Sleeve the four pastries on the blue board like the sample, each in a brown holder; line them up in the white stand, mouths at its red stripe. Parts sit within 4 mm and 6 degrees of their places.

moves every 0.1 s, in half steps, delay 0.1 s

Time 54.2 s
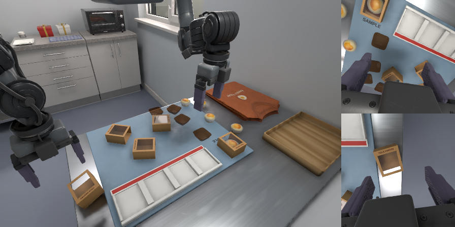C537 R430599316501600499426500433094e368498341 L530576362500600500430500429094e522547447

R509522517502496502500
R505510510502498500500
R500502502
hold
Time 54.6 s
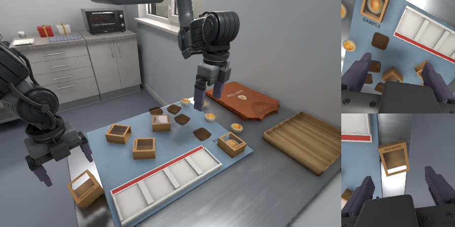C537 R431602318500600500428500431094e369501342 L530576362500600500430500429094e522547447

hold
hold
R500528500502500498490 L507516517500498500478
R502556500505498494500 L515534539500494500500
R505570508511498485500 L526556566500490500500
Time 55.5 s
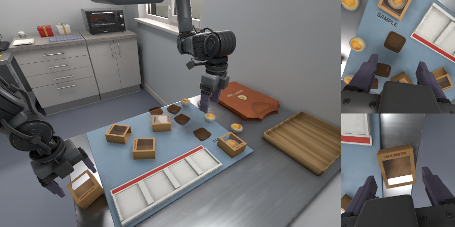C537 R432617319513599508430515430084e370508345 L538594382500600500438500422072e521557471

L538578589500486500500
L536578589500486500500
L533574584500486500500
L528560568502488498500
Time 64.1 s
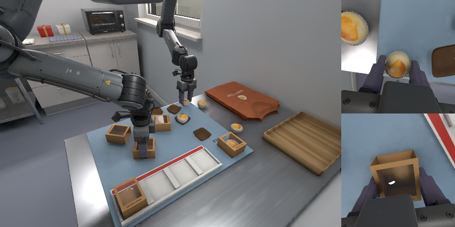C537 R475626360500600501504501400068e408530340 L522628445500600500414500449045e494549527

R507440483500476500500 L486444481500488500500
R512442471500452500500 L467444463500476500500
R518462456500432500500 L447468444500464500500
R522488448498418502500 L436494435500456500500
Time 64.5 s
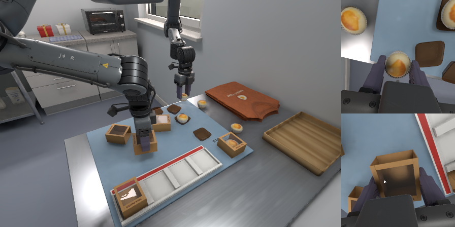C537 R478614354501600501536501407068e409524334 L516616438500600500424500435045e509551527

R522498446498412502500 L441504443500460500500
R522498446500412500500 L458504459500472502500
R522500448500412498500 L478502480500484502500
R522500448500412500500e525476482
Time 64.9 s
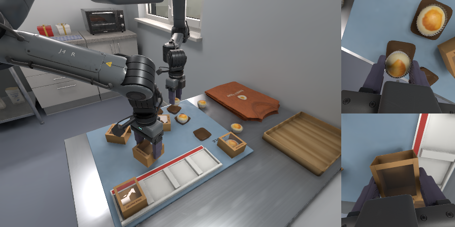C537 R483613342500600500586500450068e414520331 L506617429500600500441500419045e516555516

R524498448500412500500 L500500500
R526498446500410500500
R520500446500410500500
R520498450500416498500
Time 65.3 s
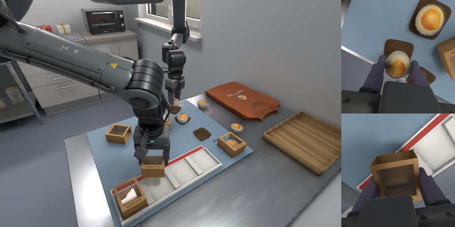C537 R487613331499600500600501507068e419516328 L506617429500600500441500419045e516555516

R519498458500432498500
R514498471498450500500
R507500485498474500500
hold
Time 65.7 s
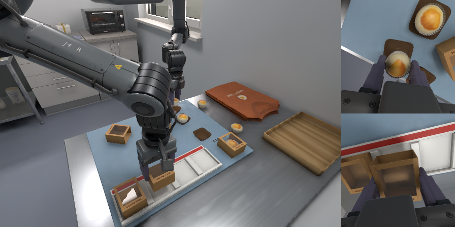C537 R491613323500600500586500551068e424512326 L506617429500600500441500419045e516555516

hold
R498500500500500500500
hold
R500502500 L500502500
R500520500 L500516500
R500538502502502500500 L500530500
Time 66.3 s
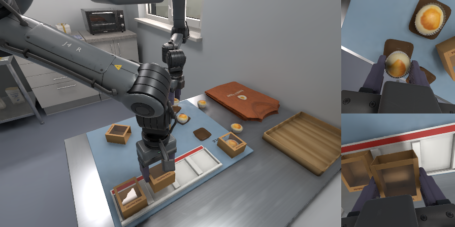C537 R491613323500600500586500551068e425513327 L506618429500600500441500419045e515555516

R498546502 L500536502
R500544500 L500536502
R500536500 L500528500
R500524500498500500516 L500520500500500500530
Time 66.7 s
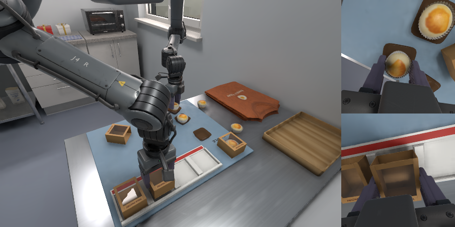C537 R490623324500600501586500551068e427517329 L506625429500600500441500419045e509555516

R500512500 L500510500
L500504500
hold
R500500500
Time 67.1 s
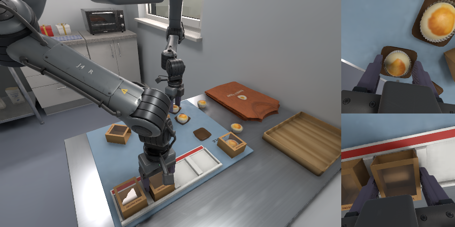C537 R490626324500600500586500550084e427518330 L506627429500600500441500419071e508555516

hold
hold
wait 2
R500478500 L502480500500502500500
R500456506500506500500 L508460495500508500500
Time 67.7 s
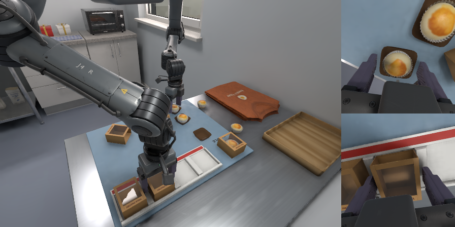C537 R490624324500600500586500550084e427517329 L506626429500600500440500420075e509555516

R501452534500530500500 L540460479500532500500
R500462570502554500500 L573472464500556500500
R500478596502572500500 L593486456500572500500
R499494604500582502500e499528518 L600498454500580500500
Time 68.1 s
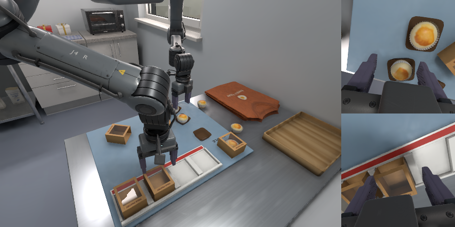C537 R490616334500600500597500524084e423517329 L518619423500600500419500441075e509556514

R501500608500586502500e508534521 L604500449500582500500
R501500610500586500500e510536525 L604500449500582500500
R501500610500586500500e525522516 L604500449500582500500
R501500610500586500500e545504506 L604500451500582498500
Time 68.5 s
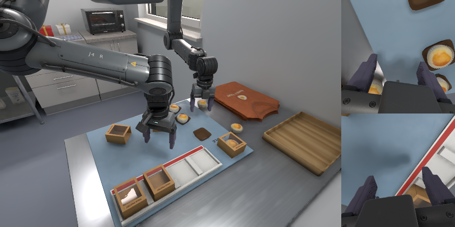C537 R490615361500600500588500453084e426525334 L543620411499600500400499507075e507559493

R503500608500586500500e558496503 L606498449500584498500
R503500608502586500500e569496506 L604498449500582500500
R501500606502586500500e577496512 L600500452498580500500
R498500600500580502500e582496519 L595500454498576500500
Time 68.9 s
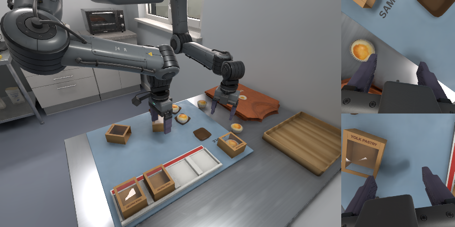C537 R491615382500600500549500413084e436524335 L563620401499600501419499558075e515559479

R499500580500564502500e568498522 L575498464500560498500
R500500554500546500500e546500518 L552498476500540498500
R496500526502524500500e523498508 L523500488500520500500
R499500508
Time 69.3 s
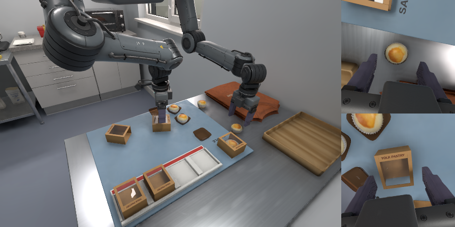C537 R491615398500600500508500400084e451524339 L578619394500600501449499586075e530554467

hold
hold
R500518502 L502520502
R498534502500502500500 L502538502
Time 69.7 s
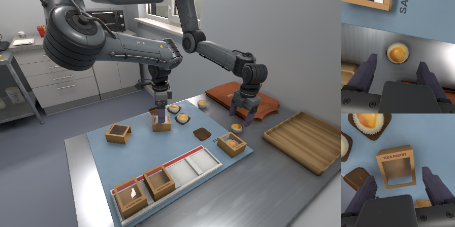C537 R491617398500600500508500400084e451524340 L578621394500600500449500586075e531554467

R498542502 L500544504
R500540500 L498542502
R500530500 L500532500
R500520500500500500482 L500522498498500500468
